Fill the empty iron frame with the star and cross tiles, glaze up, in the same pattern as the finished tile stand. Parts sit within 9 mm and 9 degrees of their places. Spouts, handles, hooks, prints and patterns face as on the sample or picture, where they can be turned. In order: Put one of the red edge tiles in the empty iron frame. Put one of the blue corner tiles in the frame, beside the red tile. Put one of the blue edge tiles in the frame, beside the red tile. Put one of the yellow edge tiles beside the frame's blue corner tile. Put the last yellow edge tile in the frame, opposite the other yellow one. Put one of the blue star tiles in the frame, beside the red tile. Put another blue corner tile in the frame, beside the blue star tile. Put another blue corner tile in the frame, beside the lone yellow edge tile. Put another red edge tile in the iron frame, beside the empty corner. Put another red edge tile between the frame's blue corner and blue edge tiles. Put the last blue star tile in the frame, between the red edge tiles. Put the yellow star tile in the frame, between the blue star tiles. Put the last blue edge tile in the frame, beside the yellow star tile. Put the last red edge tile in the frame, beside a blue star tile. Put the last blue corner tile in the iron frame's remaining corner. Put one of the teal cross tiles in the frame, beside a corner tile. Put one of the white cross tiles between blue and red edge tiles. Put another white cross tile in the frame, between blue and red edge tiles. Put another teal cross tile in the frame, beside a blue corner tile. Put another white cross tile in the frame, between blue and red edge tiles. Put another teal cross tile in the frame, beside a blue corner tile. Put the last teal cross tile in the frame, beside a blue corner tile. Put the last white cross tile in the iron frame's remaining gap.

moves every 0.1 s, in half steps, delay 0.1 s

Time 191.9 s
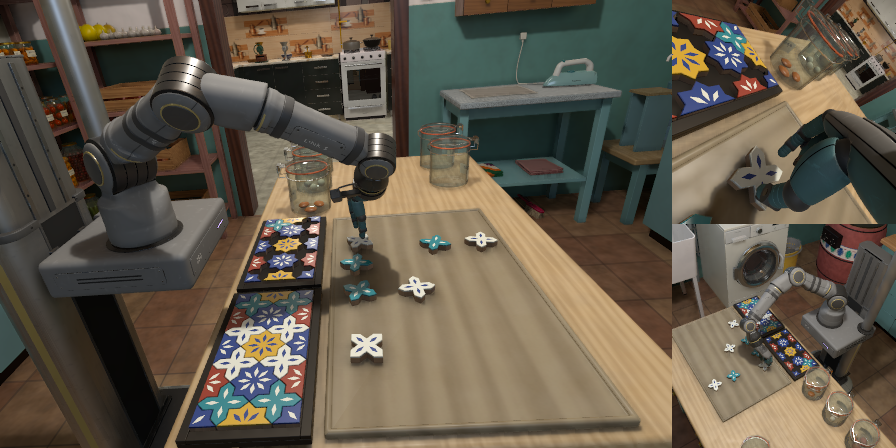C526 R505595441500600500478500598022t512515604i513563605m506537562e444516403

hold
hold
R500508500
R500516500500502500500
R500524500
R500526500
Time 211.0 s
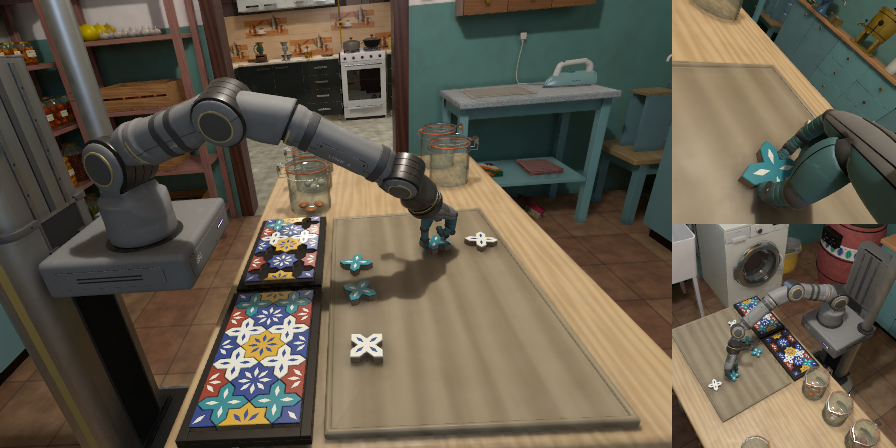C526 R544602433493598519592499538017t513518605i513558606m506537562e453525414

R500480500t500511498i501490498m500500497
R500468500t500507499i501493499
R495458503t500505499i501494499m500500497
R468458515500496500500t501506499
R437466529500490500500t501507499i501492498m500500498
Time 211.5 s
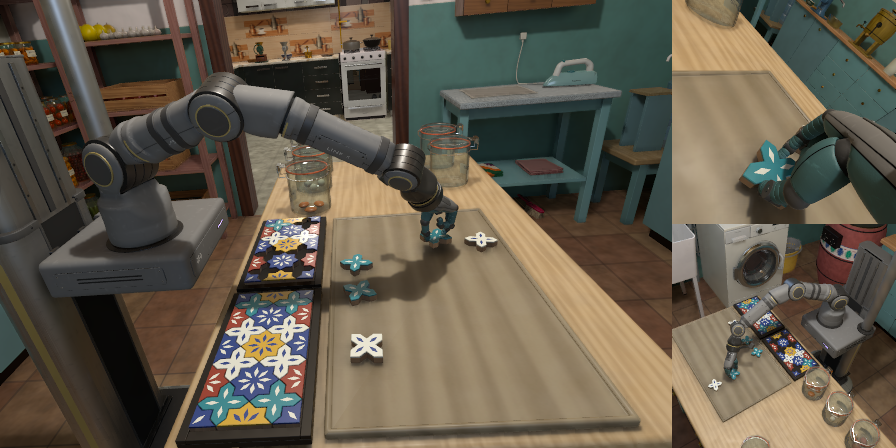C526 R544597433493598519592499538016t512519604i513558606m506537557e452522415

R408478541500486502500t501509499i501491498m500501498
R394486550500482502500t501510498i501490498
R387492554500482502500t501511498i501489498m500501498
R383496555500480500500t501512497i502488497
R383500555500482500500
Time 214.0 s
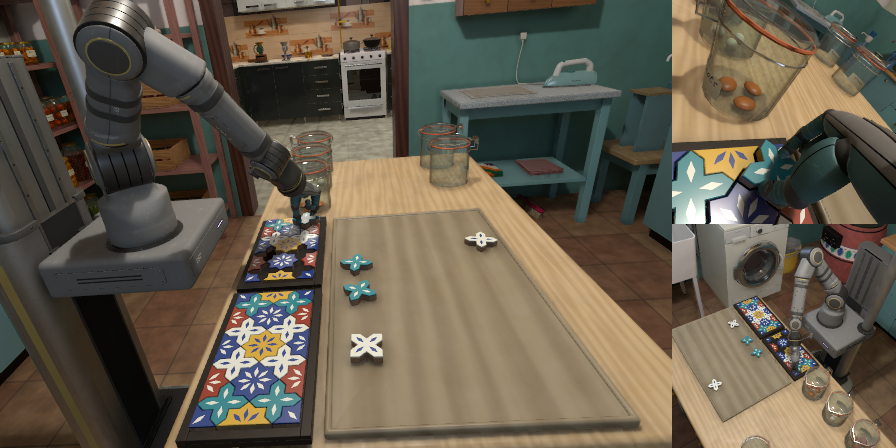C526 R474598466486598515573500568016t513519604i513558606m506538553e423495404

hold
hold
hold
Rt500506499i500494499
Rt500499500i500499500
Ri500501500
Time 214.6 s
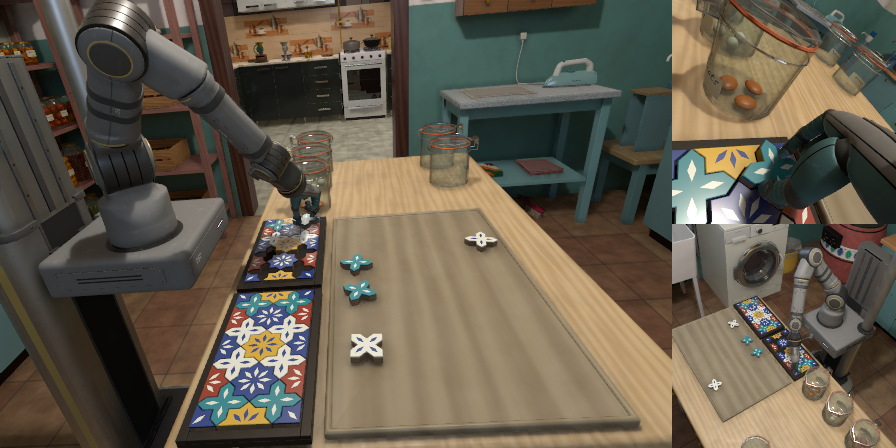C526 R474599466486598515573500568017t513519604i513558606m506538553e424496404

Rt500499500i500502500
Rt500498500i500502500
Rt500497500i500503500
Rt500497500i500504500m500500501
Rt500499500m500499504
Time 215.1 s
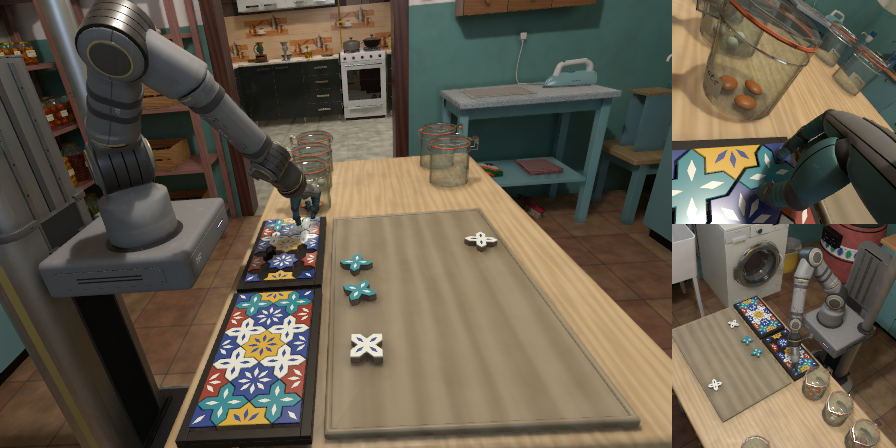C526 R474598466486598515573500568022t512516605i513562606m506538553e424496404

Rm500498506
Rm500499506
R500494500m500500505
R500482500
R505470483500504498500
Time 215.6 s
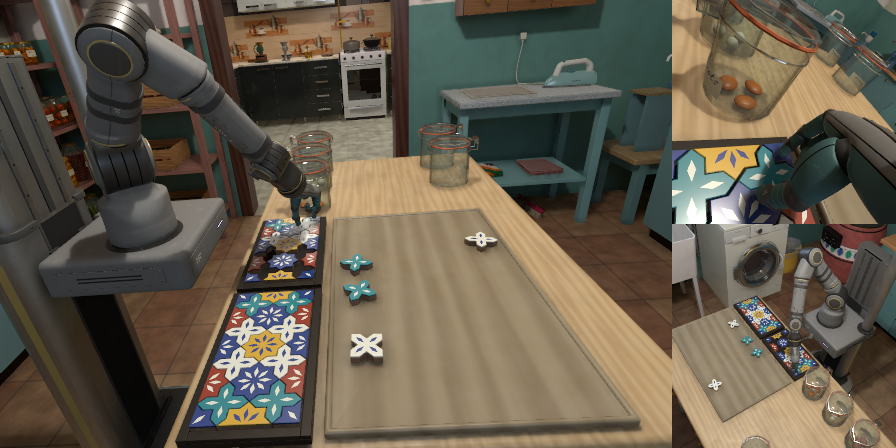C526 R474598466486598515573500568023t512515605i513564606m506537561e423495405

R513462454500510498500e454468516
R521466422497518496500e447470511
R529474400495522497500e450478504
R532484385495526497500e458488496
R533488381495528497500e468494492
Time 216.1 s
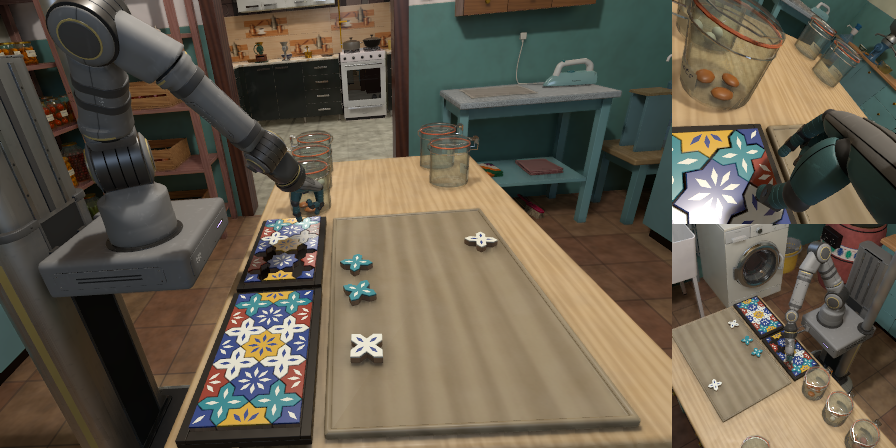C526 R478591452490598515580499559023t512515605i513564606m506537562e412489406

R532492379493528497500
R533496381493528497500
R533498381493528497500
R533500381493528497500
R533500381491526498500
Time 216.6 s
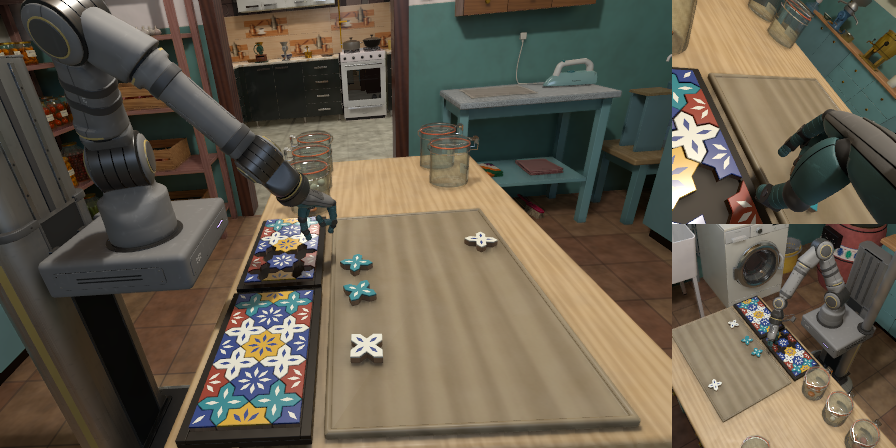C526 R485590427495599513591499542023t512515605i513564606m506537562e409489404

R533502381491526498500
R533502381491528498500
R533504381493528497500
R533506381493528497500
R533508383492526500500
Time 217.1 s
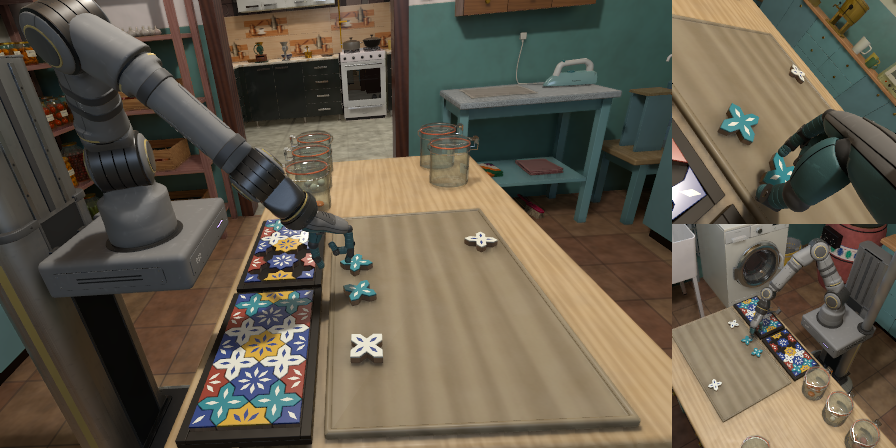C526 R492590399499600508598499521023t512515605i513564606m506537562e411492400

R533510383492528500500
R534510387492526500500
R530514396494524499500
R527514411494522499500
R519516433494516499500
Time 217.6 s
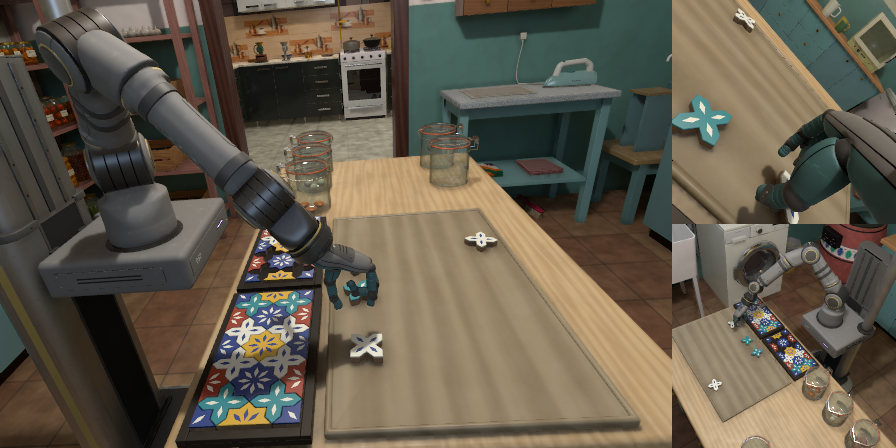C526 R500592372500600503600500501023t512515605i513564606m506537562e417499395

R514516456496512499500
R507512476
hold
hold
R500500500
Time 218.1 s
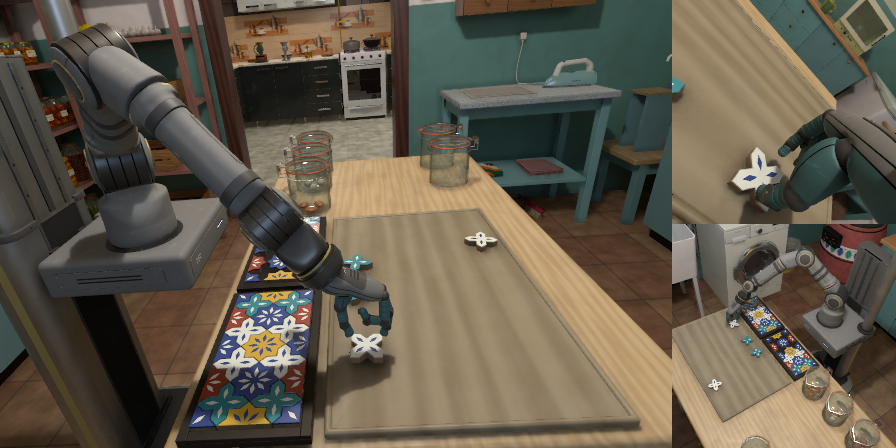C526 R503595361501600500600499492023t512515605i513564606m506537562e421503392

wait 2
R500508500
R500516500
R500524500
R500526502
R500524502
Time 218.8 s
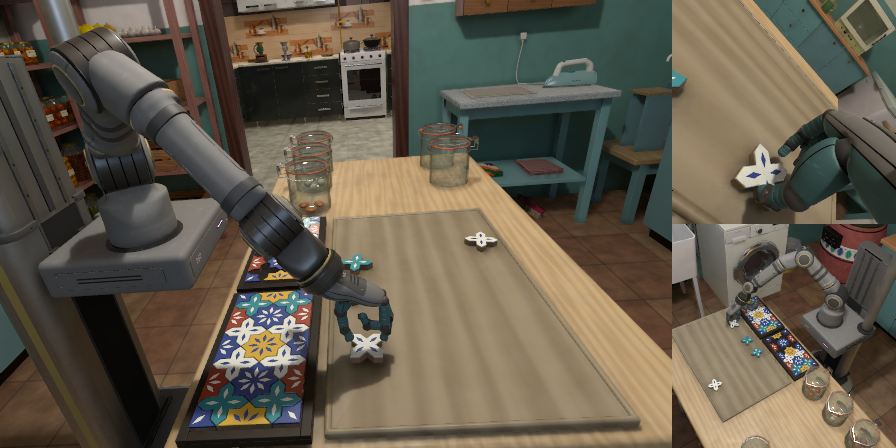C526 R503599361501600500600499492023t512515605i513564606m506537562e421505390

R500516502
R500508500
hold
hold
hold
